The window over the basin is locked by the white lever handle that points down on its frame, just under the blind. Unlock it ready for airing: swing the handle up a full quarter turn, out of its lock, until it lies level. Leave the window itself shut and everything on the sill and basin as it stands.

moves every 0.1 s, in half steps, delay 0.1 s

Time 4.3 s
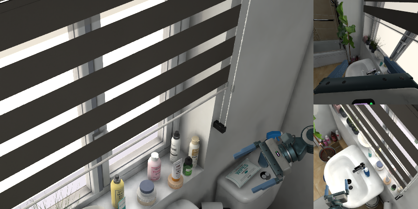C542 R576757460412539472463481591110e668755401

hold
R490506503498504498500
R475514508498512496500
R455526514496520496500
R441534519496526494500
R430542523496532494500
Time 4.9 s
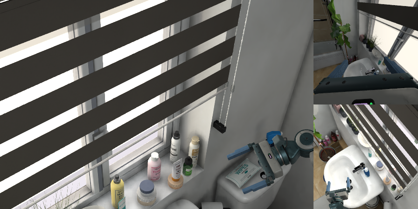C542 R565763463410542485477485596110e666754399

R422546526496536496500
R418548528496536496500
R416550531498536498494
R412552533500538500500
R412550535502538502485
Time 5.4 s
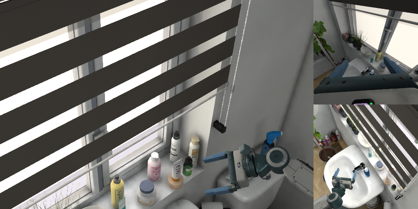C542 R545775470411544511507488599104e657752399

R412550535504536504500
R413550537504534506489
R416546535505532510500
R424538534507528512500
R434534533507524510489
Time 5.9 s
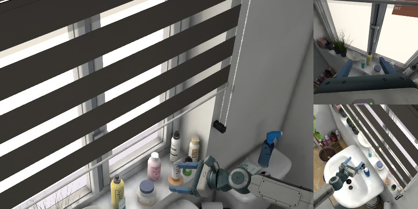C542 R521789481417537541539485591071e645748411

R440530529505522510500
R444526526505520512500
R446522522505516512489
R440526529507518513500
R425532540508522519495
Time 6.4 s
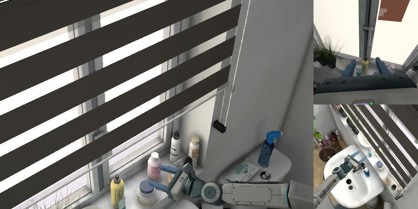C542 R505797489423526558556486581055e630747427

R415534547508524523500
R416530553508524527500
R428522552508522527500e393538548
R440514549508518525500
R455506540506512520500
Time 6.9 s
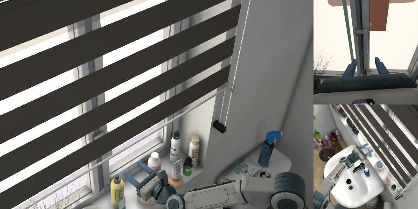C542 R485803502432505573573497568055e601755442

R471502534503508516500
R486500521503506510500
R494500506
R500498500
hold
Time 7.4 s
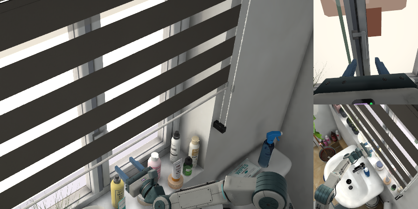C542 R482803505435500576576500565055e595759445

hold
R489498511
R474492524
R457490541
R448490552
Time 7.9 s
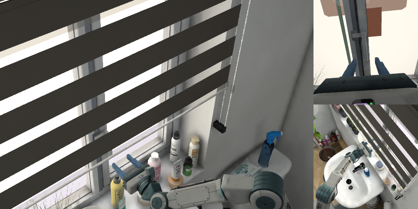C542 R477802510435500576576500565055e591761448

R450494552
R457496545
R468496533
R478498524
R487500515
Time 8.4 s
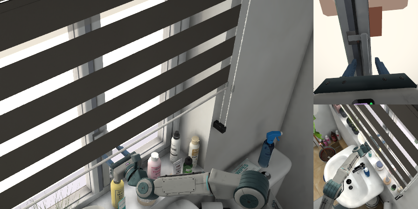C542 R466801522435500576576500565055e583769454

hold
hold
R502500500500500500460
R500500500500500500460
R500500500500500500466
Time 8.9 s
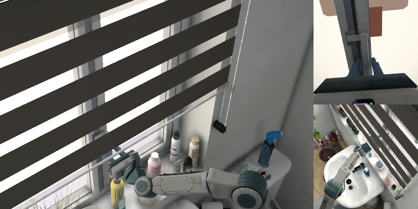C542 R466801523435500576576500565016e583769454

hold
hold
hold
R506500506511500489500
R515498513520500476500
R521496516529500466500
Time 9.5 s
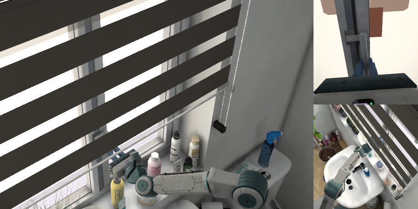C542 R468801524434500575575485565016e584768454

R525492518535500459500
R525488518537500457500
R523486518537500457500
R523482516537502459500
R521480514537502459500
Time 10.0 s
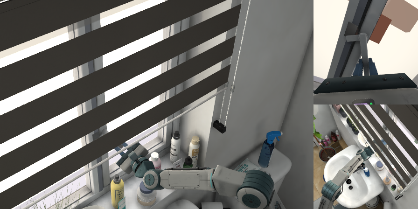C542 R474797530434500575559438552016e587765452

R521478512537502459500
R519474511537502457500
R517472509537502457500
R515472507537502459500
R512470505537502459500
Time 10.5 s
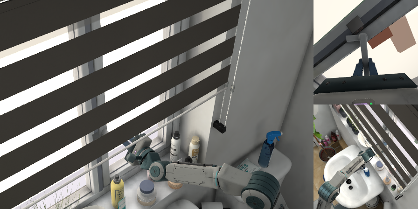C542 R478790533434500575528407525016e590762448

R510468503537500459500e500492476
R508472501533500463500
R506476498530502470500
R504480498522502476500
R502486496519500481500
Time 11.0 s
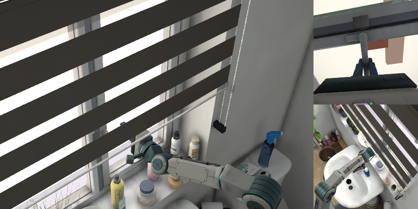C542 R479784534434500575501400501016e590761444

R502492496511500489500
hold
hold
R502498498500500500500
hold
hold
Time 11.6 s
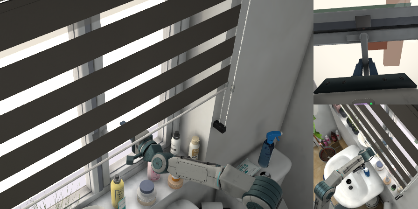C542 R479784534434501575499400500016e590761443

hold
R500500500500500500500
hold
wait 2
R500500500502500500534
hold
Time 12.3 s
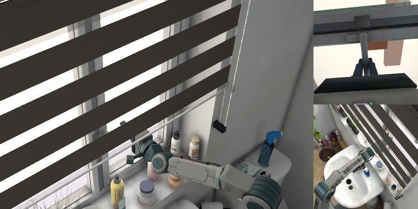C542 R479784534434500575499400500036e590761444

R502500500500500498500
hold
R500498500500500500513
R509498489506500498500
R524496472508500493524
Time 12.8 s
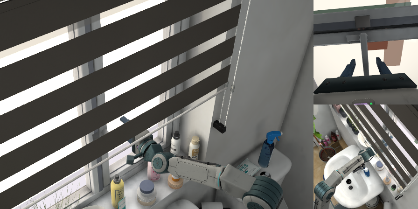C542 R479784534434501575499400499063e590761443

R540496453
R554500442500502500523
R557504435
R559502433
R555502438
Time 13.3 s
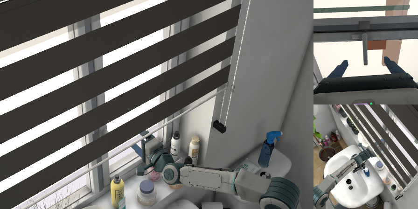C542 R493783518434500575496400496110e605752435

R548504446
R535504459
R524502472
R515502485
hold
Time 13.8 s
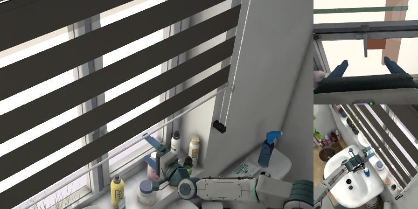C542 R502784508434500576496400496110e615749431

hold
R500500500
hold
hold
R500498500
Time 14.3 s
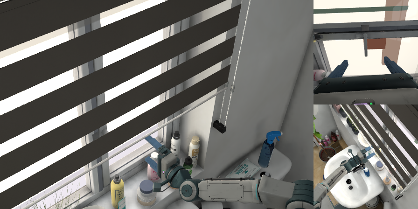C542 R502784507435500576496400497110e616749431

hold
hold
hold
hold
hold
hold
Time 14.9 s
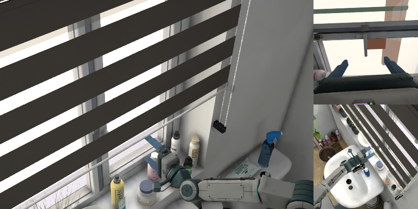C542 R502784507435500576496400497110e616749431

hold
hold
hold
hold
hold
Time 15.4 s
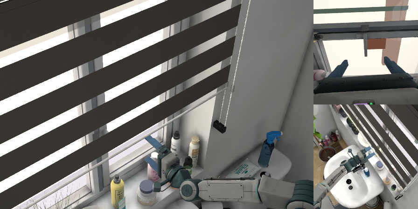C542 R502784507435500576496400497110e616749431

done
